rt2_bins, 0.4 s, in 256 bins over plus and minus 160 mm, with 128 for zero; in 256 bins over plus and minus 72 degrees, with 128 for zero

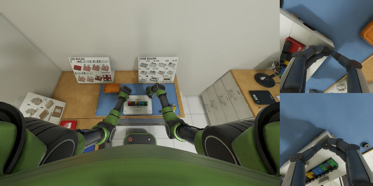R 538 -99 94, -1 -1 -100, -54 -84 2, 14, tips 0 -18 144, 12 13 145, -12 13 145. L 537 145 94, -1 -1 -100, 87 49 -2, 14, tips 0 16 144, 12 -15 145, -12 -14 145. Base. Head 0 63. Camera 100 1 1027, 45 0 -89, 0 -100 0

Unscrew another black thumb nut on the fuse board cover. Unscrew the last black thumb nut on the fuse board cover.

0 127 128 128 128 127 211 255 128 127 128 128 129 128 128 129 129 127 129 128 128 128 211 255 128 128 128 128 128 128 128 128 128 128 128 128 128 128
